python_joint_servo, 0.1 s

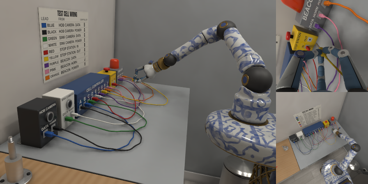R joints 69 53 48 99 13 -5 120, 656 -298 75, 80 -6 -59, -59 5 -80, 6, tips 0 -8 142, 12 3 143, -12 3 143. Torso joints 525. Base. Camera 317 974 433, 23 -92 -32, -96 -26 7
arm.servo_j([1.207, 0.928, 0.835, 1.727, 0.230, -0.079, 2.103])
arm.gripper.move(0.006)
arm.move_thumb(0.000, -0.008, 0.142)
arm.move_index(0.012, 0.003, 0.143)
arm.move_middle(-0.012, 0.003, 0.143)
torso.move(0.525)
base.move(0.000, 0.000, 0.000)

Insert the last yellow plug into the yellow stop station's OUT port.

arm.servo_j([1.166, 1.015, 0.846, 1.614, 0.192, -0.005, 2.056])
arm.gripper.move(0.019)
arm.move_thumb(0.000, 0.003, 0.135)
arm.move_index(-0.024, -0.008, 0.112)
arm.move_middle(0.024, -0.008, 0.113)
